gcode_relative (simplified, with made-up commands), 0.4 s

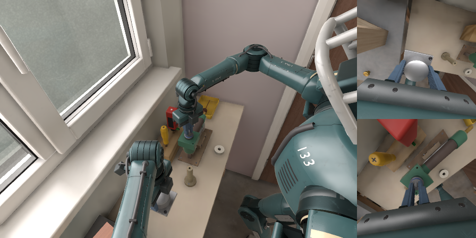R 476 -103 198, 1 0 -100, -41 -91 0, 11. L 410 197 247, 0 0 -100, 10 -99 0, 55. Base. Camera 203 372 817, 39 -59 -71, -87 -50 -7

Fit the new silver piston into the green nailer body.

T1 G91 G1 X-0.5 Y0.0 Z-8.8 A0.0 B0.0 C0.0 S0.2
T2 G91 G1 X0.0 Y0.0 Z0.0 A0.0 B0.0 C0.0 S47.4
